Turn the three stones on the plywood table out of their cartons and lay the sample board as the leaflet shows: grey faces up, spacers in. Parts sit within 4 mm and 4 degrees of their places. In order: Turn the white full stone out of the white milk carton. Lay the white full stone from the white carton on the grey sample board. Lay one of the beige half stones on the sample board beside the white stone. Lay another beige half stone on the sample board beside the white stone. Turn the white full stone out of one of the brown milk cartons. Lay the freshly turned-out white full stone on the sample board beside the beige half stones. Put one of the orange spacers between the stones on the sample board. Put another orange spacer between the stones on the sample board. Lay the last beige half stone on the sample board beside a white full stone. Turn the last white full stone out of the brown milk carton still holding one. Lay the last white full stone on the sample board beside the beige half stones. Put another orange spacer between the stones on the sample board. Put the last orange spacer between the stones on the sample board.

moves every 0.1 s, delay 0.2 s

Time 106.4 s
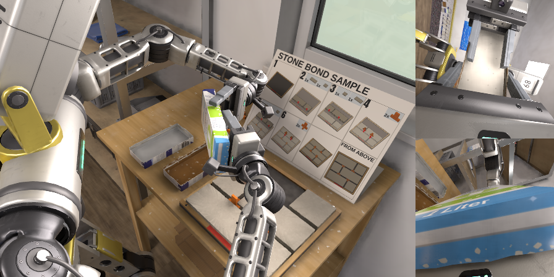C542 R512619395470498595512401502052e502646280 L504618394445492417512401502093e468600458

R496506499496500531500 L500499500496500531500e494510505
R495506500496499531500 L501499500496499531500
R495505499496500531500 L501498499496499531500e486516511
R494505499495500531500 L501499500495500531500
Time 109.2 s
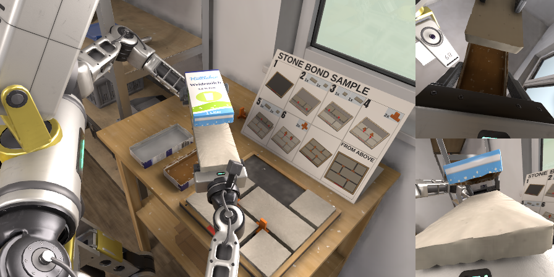C542 R505630394486484598599500514052e496649271 L501609418511433427599500515093e436607476

L478483501501494468500
L475490495501493460500
L473497495501493456500
L473501496500493455500e508498498
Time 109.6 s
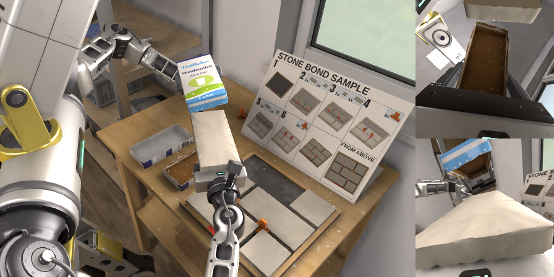C542 R505630394486484598599500514052e496649271 L496602422497433426595475519093e434606476

L474502496500493455500e503494499
L475504495500493455500
L476506496500494455500
L478510497498496455500
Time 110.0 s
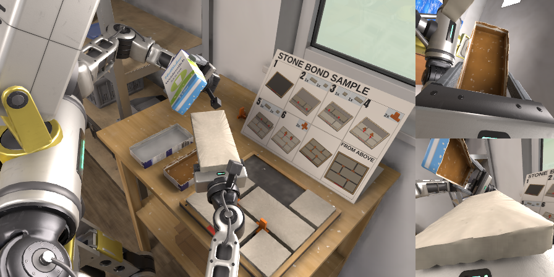C542 R505630394486484598599500514052e496649271 L484602419464448422555421527093e437605476

L479514497497498455500
L481518498496501455500e496496501
L484521499496503455500e496494502
L487525499495506455500
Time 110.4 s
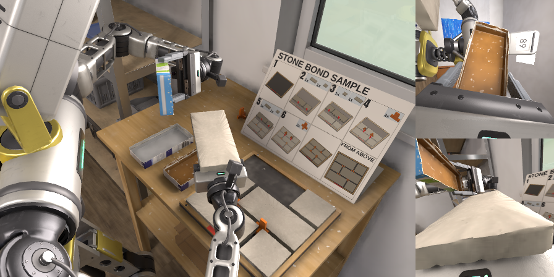C542 R505630394486484598599500514052e496649271 L474606418444480420490405531093e435605476

L489530500494510456500
L492536503494513457500
L494541507495515457500
L494546516496516459500
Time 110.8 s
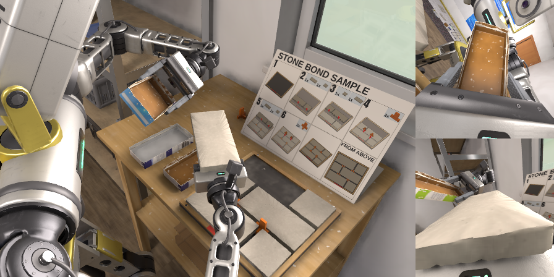C542 R505630394486484598599500514052e496649271 L467620417435522427432441543093e433604477

L494550527496516463500
L494549538497514471500
L493546545499512479500
L493541550501509488500
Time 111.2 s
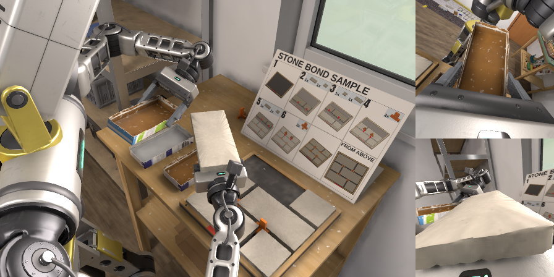C542 R505630394486483598599500514052e496649271 L465638424441552438422485561093e428606478

L493537552502506494500e492500501
L493535553502505497500
L492533554502504498500
L485528552502504499500
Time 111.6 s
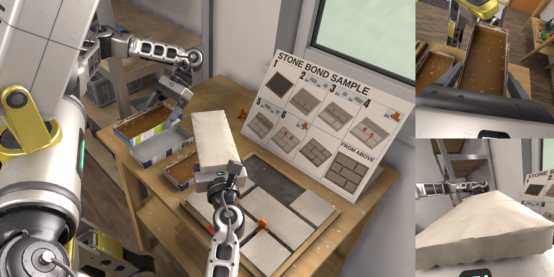C542 R505630394486484598599500514052e496649271 L462656446445564446430501571093e421608478

L480523547502503499500
L482523530
L489525512501501500500
L495523503
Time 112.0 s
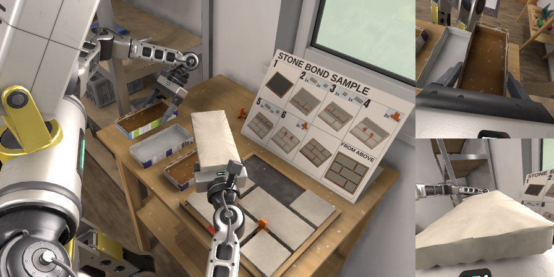C542 R505630394486484598599500514052e496649271 L455669469444567450434501575093e420609478

L498519501
L499512500
L500504500500500500514
hold
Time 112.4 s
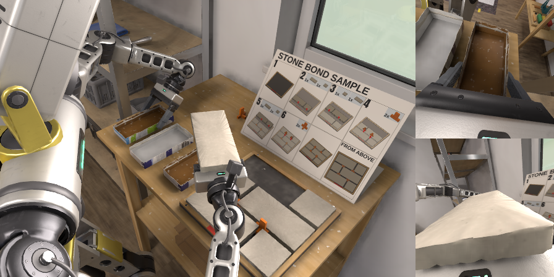C542 R505630394486484598599500514052e496649271 L452679472444567452435500576093e421612478

hold
hold
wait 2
L500486500
L501470498500500499500
